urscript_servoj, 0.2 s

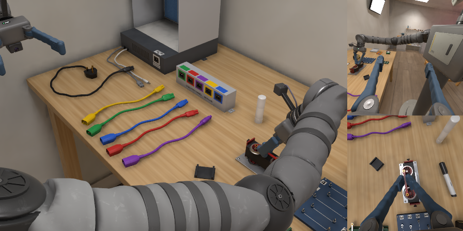R joints 64 35 -50 49 -124 100 -101, 695 -307 82, 12 48 -87, 97 -25 0, 4. L joints 26 36 -2 113 -84 109 -84, 379 147 352, -29 -96 -7, -96 29 -2, 124. Camera -52 -549 756, 65 47 -60, 58 -81 -1
servoj([1.1146, 0.6157, -0.8726, 0.8577, -2.1627, 1.7418, -1.7713]) # right
rq_move(246) # right
servoj([0.4542, 0.6233, -0.0380, 1.9763, -1.4604, 1.9095, -1.4702]) # left
rq_move(0) # left

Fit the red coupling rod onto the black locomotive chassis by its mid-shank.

servoj([1.1068, 0.6166, -0.8686, 0.8626, -2.1628, 1.7321, -1.7591]) # right
rq_move(255) # right
